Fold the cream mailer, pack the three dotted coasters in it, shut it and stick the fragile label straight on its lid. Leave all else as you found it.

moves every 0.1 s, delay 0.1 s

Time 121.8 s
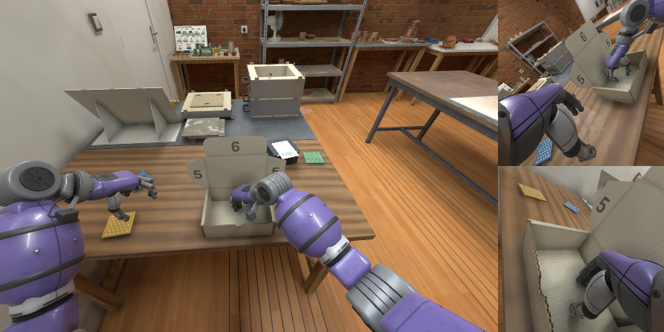C542 R499636347500600500430500571038t515520624i524573625m506574625r490540566e561593271 L430602329505600508447509416067t515494624i523412625m506412625r490460566e433598250 E496542

R501469499t500485500i500512500m501511500 L475508505498483500500t500511500i500489500m500489500
R502448500t500485500i499513501m500513500 L463511507497475501500t500515500i500485500m500485500e502500499
R506444499500501500500t500492500 L461512507497473501500e502500502
R518455496500502500500 L461513508497473501500e501499503
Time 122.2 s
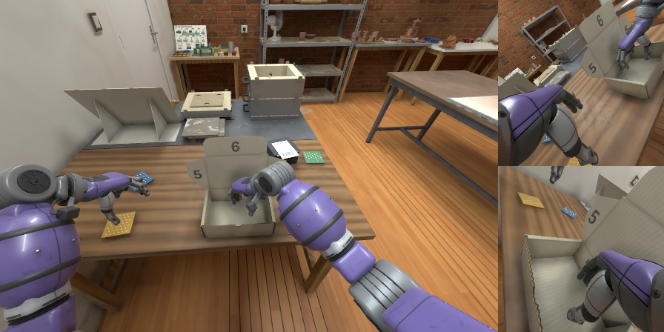C542 R499622346500600500430500571064t515507624i524586625m506585625r490540566e563590275 L419606331503600505471506405093t515507624i524399625m506400625r490460566e433598250 E496542

R536470492501502501500i500501500 L460513509497472501500
R549485488501503502500 L461516508497473501500
R554495486501503502500 L466523507497476501500
R556499487502503502500 L474531505498483501500
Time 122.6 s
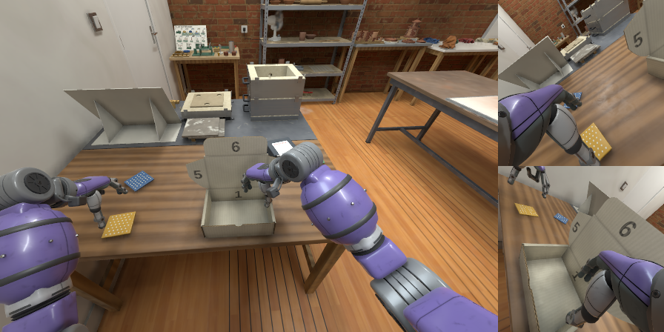C542 R515610342498600502433497574067t515506624i523588626m506588625r490540566e578590269 L402612334501600501510501400096t515510624i523396625m506397625r490460566e433597252 E496542

R557501487502504502500 L486539503499491501500
R555501486502504502500 L496534500
R555500486501503501500 L500517500
R542500490501502501500 L501504500
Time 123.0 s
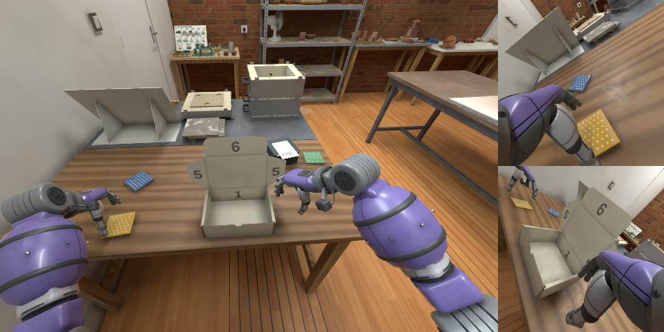C542 R540610336495600506437492578067t515506624i524588626m506588625r490540566e595588254 L397626335501600499522499402096t515510624i523397625m506397625r490460566e434598249 E496542

R521500496
hold
R499501500
hold
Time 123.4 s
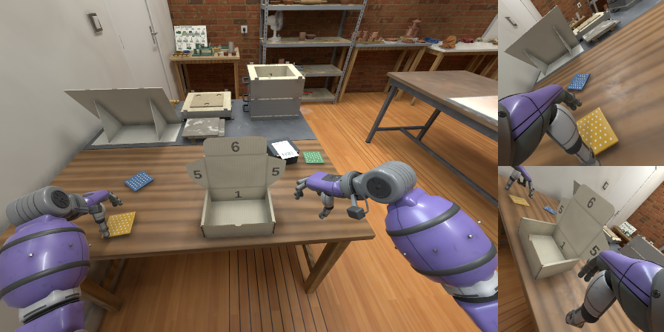C542 R548610335494600507438491578067t515506624i524588626m506588625r490540566e599587251 L397626335500600500522499402096t515510624i523397625m506397625r490460566e434598249 E496542

L500507501
R500500500 L501520503500502500500e496501494
L501527503500503500500e492501491
L500523501
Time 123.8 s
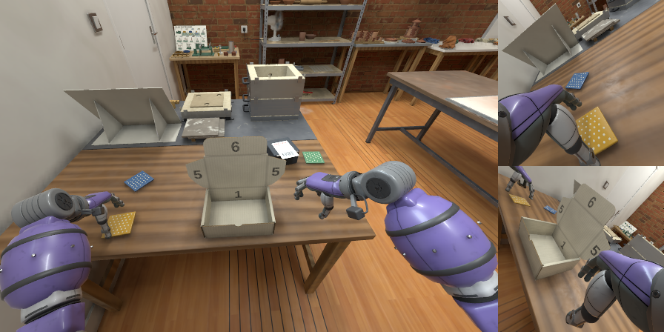C542 R548610334495600507438491578067t515506624i524588626m506588625r490540566e599587251 L397632336500600499520499402096t515510624i523397625m506397625r490460566e433599248 E496542

L500515500
L501507500
hold
hold
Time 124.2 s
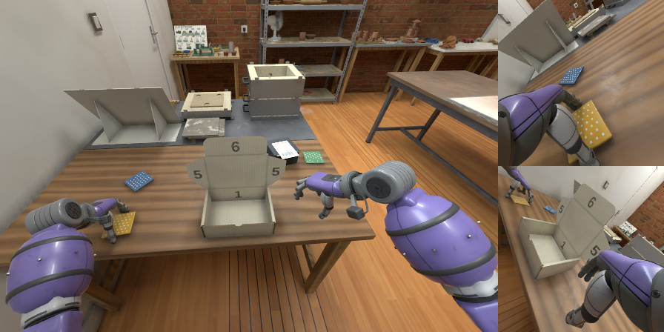C542 R548610334495600507438491578067t515506624i524588626m506588625r490540566e599587251 L398637336500600500519500402096t515510624i523397625m506397625r490460566e433599247 E496542

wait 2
Lt500492500i500507500m500506500
Lt500487500i500512500m500511500
Lt500487500i500512500m500512500
Lt500495500i500499500m500511500
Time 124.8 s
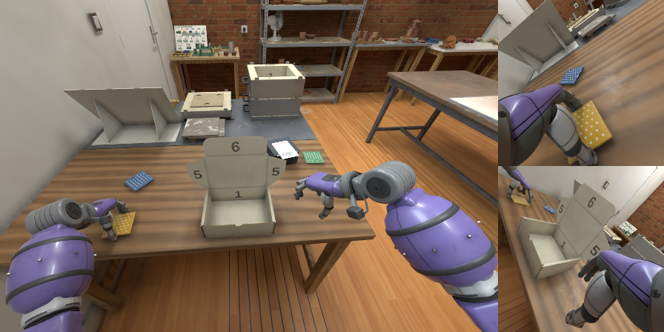C542 R548610334495600507438491578067t515506624i524588626m506588625r490540566e599587251 L398637336500600500519500402081t515501624i524405625m506405625r490460566e433599247 E496542

Lt500491501i500504501m500501500r500500499
Lt501482501i499509501m500505500r500500497
Lt501473500i499513501m500509500
Lm500510500r500500497
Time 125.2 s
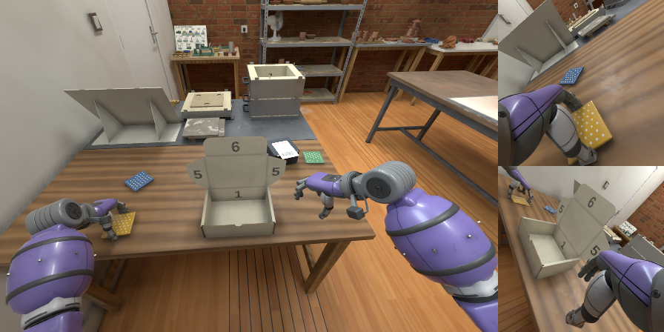C542 R548610334495600507438491578067t515506624i524588626m506588625r490540566e599587251 L398637336500600500519500402079t515499624i523405625m506405625r490460564e433599247 E496542

L500489500t501474499i500514501m500512500r500500497
L500470500
L502452501r500500497
L505442501500501500500
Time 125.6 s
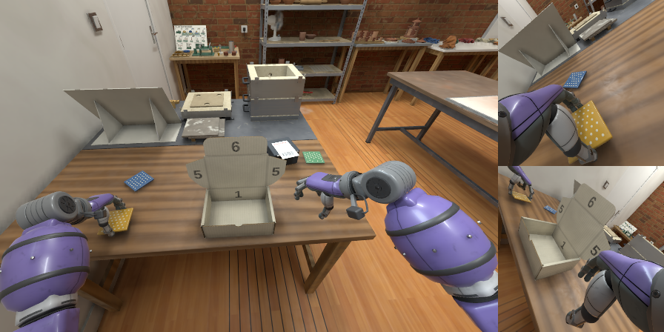C542 R548610334495600507438492578067t515506624i524588626m506588625r490540566e599587251 L398626336500600500519500402079t515498624i524405625m507405625r490460561e431598248 E496542

L519448500502501500500r500499497
L541468498504502501500
L558485497505503501500e518512487
L563494497505504501500r500499498e509511479
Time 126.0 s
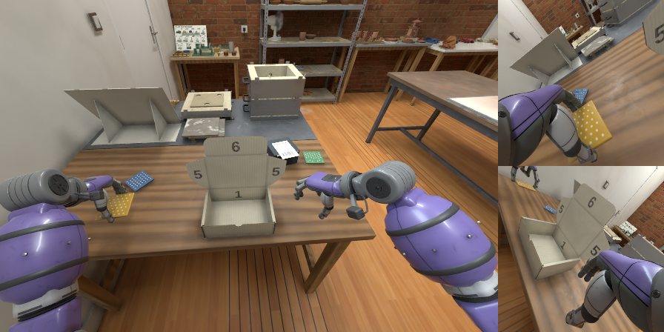C542 R548610334495600506438492578067t515506624i524588626m506588625r490540566e599587251 L413610336499600505516505401079t515498624i524405625m507405625r490459558e435599247 E496542

L562498498505504500500e507509481
L563499498505503500500e507506485
L565500501503503500500e504502495
L565499505500503499500e505499508
